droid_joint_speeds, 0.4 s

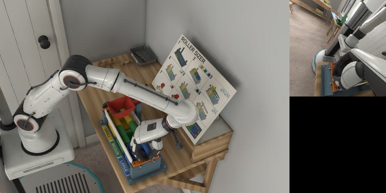R joints 33 34 78 -52 132 128, 455 -302 121, -1 -1 -100, -87 49 0, 19, tips 20 47 176, 34 89 178, 8 85 177, -14 57 83, -30 58 75. Torso joints 454. Base. Camera 135 -995 1232, 28 65 -71, 92 -39 2

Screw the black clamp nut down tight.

[0.27, 0.00, 0.00, 0.71, -0.16, 1.05, 0.97, 0.002, 0.001, 0.000, 0.000, 0.000, 0.000, 0.000, 0.000, 0.000, 0.000, 0.005, -0.004, -0.002, 0.003, -0.004, 0.000, 0.000, 0.000, 0.000]
